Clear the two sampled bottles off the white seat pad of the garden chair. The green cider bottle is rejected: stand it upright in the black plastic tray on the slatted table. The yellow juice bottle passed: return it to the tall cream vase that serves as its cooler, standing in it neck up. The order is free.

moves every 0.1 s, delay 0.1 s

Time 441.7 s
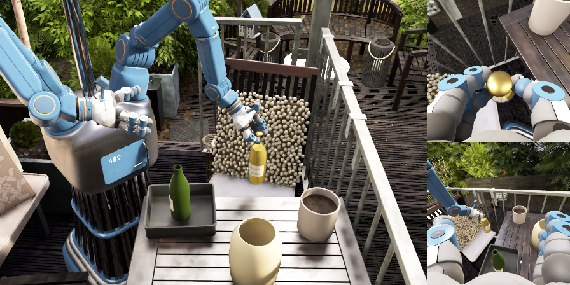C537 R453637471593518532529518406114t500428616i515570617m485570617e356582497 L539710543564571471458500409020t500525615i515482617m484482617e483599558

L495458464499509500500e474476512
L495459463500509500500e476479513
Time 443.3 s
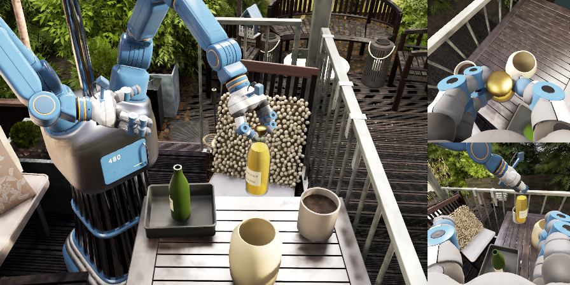C537 R453637471593518532528518406114t500428616i515570617m485570617e356582497 L530654468541571444419500441020t500525615i515482617m484482617e464586559

L494489449499505499500e508524470
L494492451499504499500e508527469
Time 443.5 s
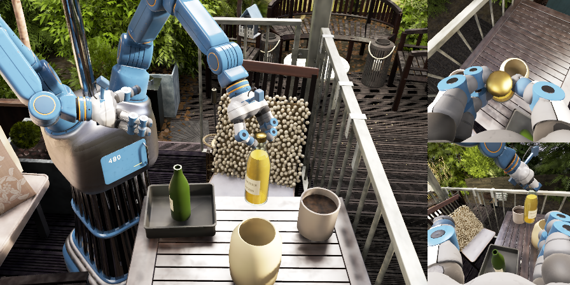C537 R453637471593518532528518406114t500428616i515570617m485570617e356582497 L529651457539572442417500445020t500525615i515482617m484482617e465590552

L495496458499503500500e504527470
L495497465499503500500i500513493m503511494
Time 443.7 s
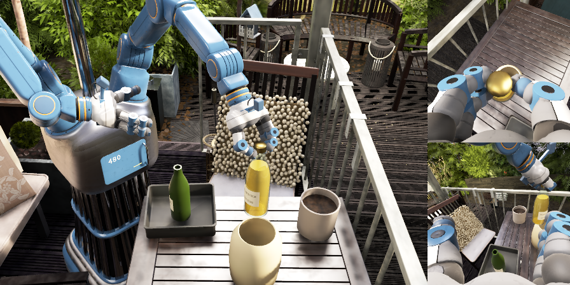C537 R453637471593518532528518406114t500428616i515570617m485570617e356582497 L527651446537572441415500447020t500525615i515482617m484482617e467597545

L496498474
L497498483
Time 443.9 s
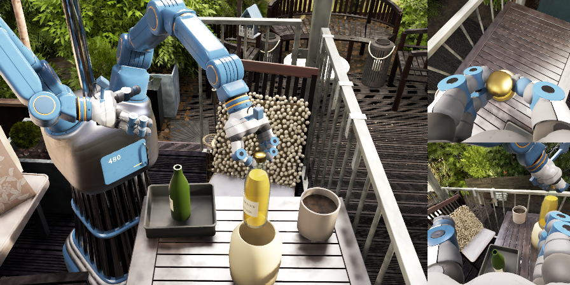C537 R453637471593518532528518406114t500428616i515570617m485570617e356582497 L526652439536572440414500449020t500525615i515482617m484482617e468603539

L498497492
hold
